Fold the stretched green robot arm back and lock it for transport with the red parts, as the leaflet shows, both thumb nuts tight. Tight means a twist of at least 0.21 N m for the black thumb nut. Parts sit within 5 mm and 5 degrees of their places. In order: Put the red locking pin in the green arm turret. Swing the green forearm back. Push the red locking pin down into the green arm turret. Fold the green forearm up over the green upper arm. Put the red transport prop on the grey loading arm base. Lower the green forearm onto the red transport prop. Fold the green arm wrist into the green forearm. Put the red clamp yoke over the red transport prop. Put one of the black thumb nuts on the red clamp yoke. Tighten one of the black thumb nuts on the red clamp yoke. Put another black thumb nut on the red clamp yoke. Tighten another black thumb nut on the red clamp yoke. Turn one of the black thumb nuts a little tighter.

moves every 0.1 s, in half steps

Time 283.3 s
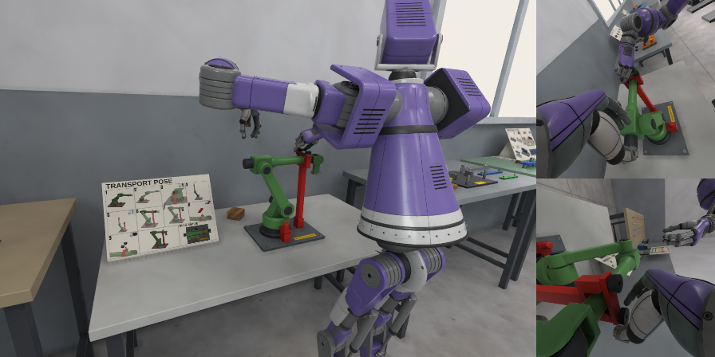C517 R539558562461570560416500446024t515520624i515574625m507543574r490540566e644549538 L483537510498600497437497423038t515480624i524427625m506427625r490460566e471497423

R503448499498500499500
R509426496498502499500
R516418491496502498500
R524406488496504500500
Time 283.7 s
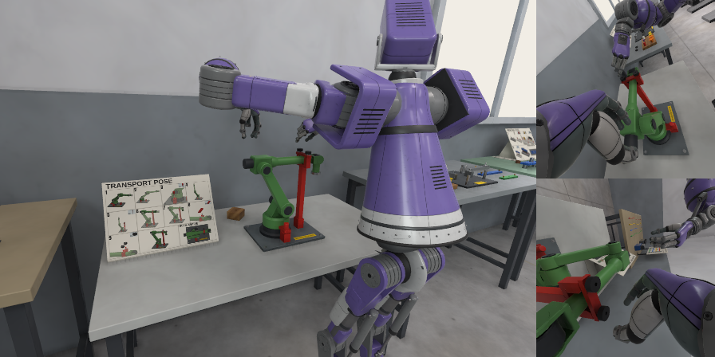C517 R540547561462571560416500446024t515520624i515574625m507543574r490540566e643542542 L483537510498600497437497423038t515480624i524427625m506427625r490460566e471497423

R534402486494504499500
R549420489490508497500
R563444497487514495500
R574478505483518493500
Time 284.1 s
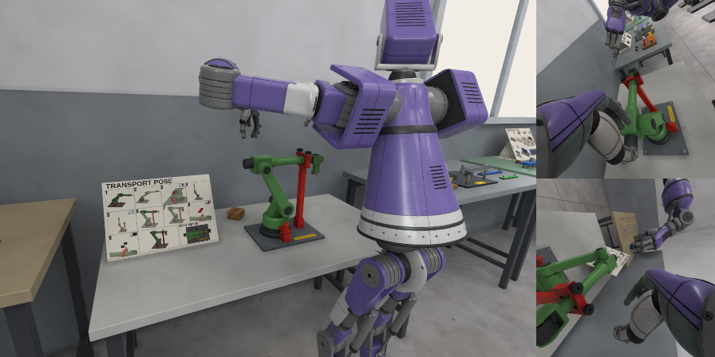C517 R551529559467575557412498452024t515520624i515574625m507543574r490540566e646534545 L483537510498600497437497423038t515480624i524427625m506427625r490460566e471497423

R582500512480522492500
R585518518476526490500
R584526521477528488500
R576526522477530488500
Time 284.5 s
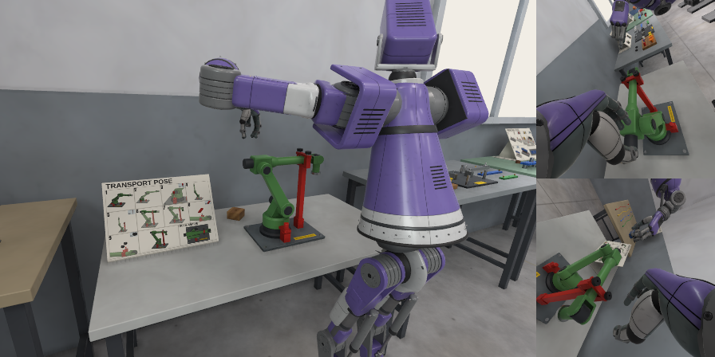C517 R566530561479584550406497466024t515520624i515574625m507543574r490540566e658532543 L483537510498600497437497423038t515480624i524427625m506427625r490460566e471498422

R565520523479530489500
R539512516
R515504506496508495500
R502502501
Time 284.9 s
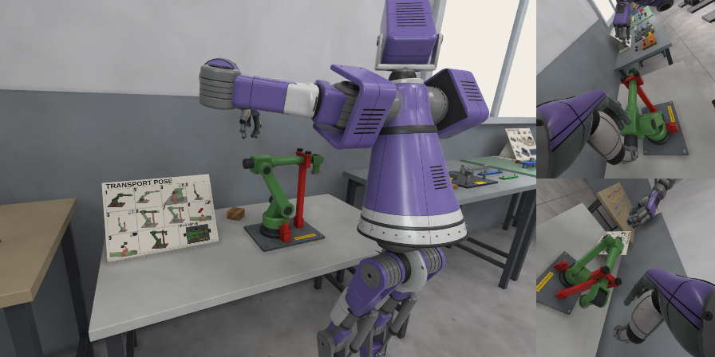C517 R578534564492590542402500481024t515520624i515574625m507543574r490540566e664531541 L484537510498600497437497423038t515480624i524427625m506427625r490460566e471498422

hold
hold
hold
hold
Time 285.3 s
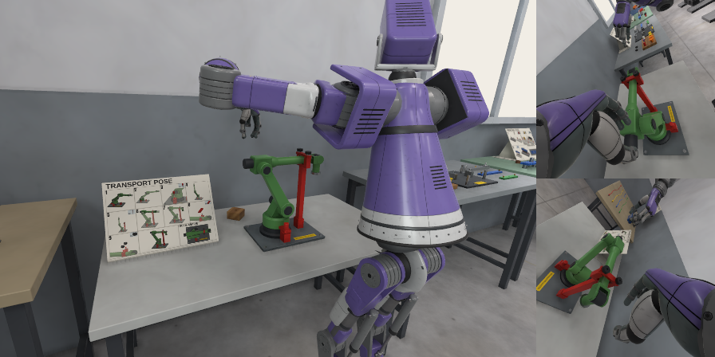C517 R578534564493590542402501482024t515520624i515574625m507543574r490540566e664531541 L483537510498600497437497423038t515480624i524427625m506427625r490460566e471498422

hold
hold
hold
hold
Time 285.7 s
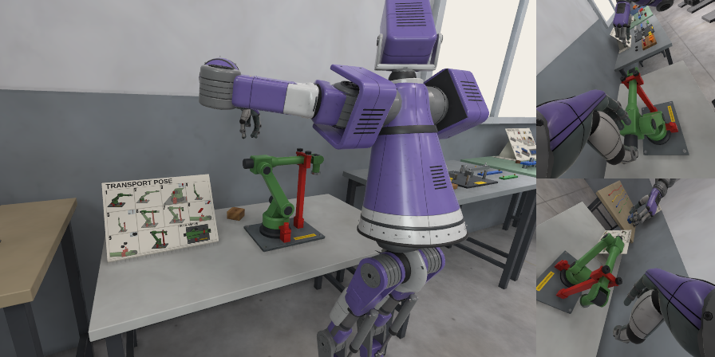C517 R578534564493590542402501482024t515520624i515574625m507543574r490540566e664531541 L483537510498600497437497423038t515480624i524427625m506427625r490460566e471497423

done
